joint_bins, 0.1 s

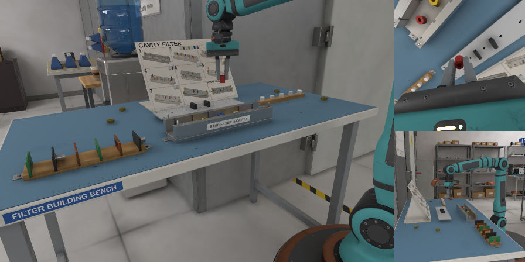R joints -36 -3 103 -1 80 44, 518 326 142, 1 -1 -100, 14 99 -1, 18. Camera -412 554 295, 93 -13 -36, -15 -99 -4

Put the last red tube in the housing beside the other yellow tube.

119 126 129 129 129 126 0
